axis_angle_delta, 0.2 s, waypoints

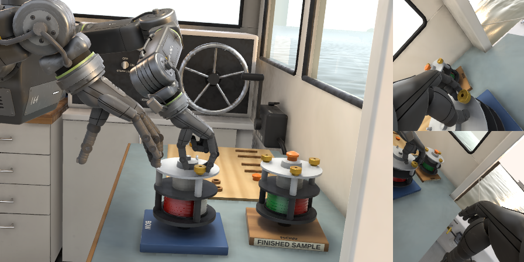R 424 -437 270, 0 0 -100, 94 34 0, 81, tips 13 -10 103, 18 89 104, 3 90 105, -11 90 102, -24 88 86. L 504 -138 177, 0 0 -100, -98 -18 0, 27, tips 12 -21 104, 20 -63 106, 5 -58 105, -8 -33 56, -18 -32 50. Base. Camera 595 -1068 467, -10 97 -23, 99 12 7

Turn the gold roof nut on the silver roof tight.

right position: 0.0 -0.4 -0.2; rotation: 0.99 -0.10 -0.14 0.2
left position: 2.6 -2.3 -0.1; rotation: 0.13 0.67 -0.73 0.5; gripper: 2.4; thumb: -0.1 -0.1 0.0; index: 0.0 0.6 -0.1; middle: 0.0 0.0 0.0; ring: 0.0 0.0 0.0; little: 0.0 0.0 0.0
base: 0.0 0.0 0.0
